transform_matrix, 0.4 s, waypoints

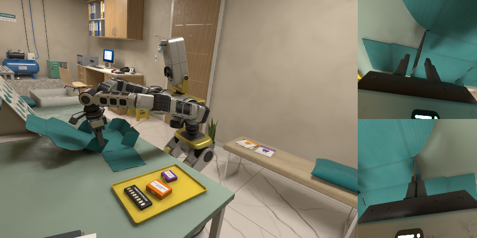R 545 -107 63, 40 0 -92, -2 -100 0, 2. L 542 124 67, -19 0 -98, -1 -100 1, 40. Base. Camera 748 975 476, -57 -76 -31, -82 57 10
right matrix: 0.918 -0.019 0.396 0.545 -0.019 -1.000 -0.004 -0.107 0.396 -0.004 -0.918 0.063; gripper: 0.002
left matrix: 0.982 -0.012 -0.190 0.542 -0.013 -1.000 -0.003 0.124 -0.190 0.005 -0.982 0.067; gripper: 0.040
base: 0.000 0.000 0.000

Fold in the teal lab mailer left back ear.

right matrix: 0.800 -0.010 0.600 0.529 -0.010 -1.000 -0.003 -0.106 0.600 -0.004 -0.800 0.064; gripper: 0.000
left matrix: 0.982 -0.012 -0.189 0.542 -0.013 -1.000 -0.002 0.124 -0.189 0.005 -0.982 0.066
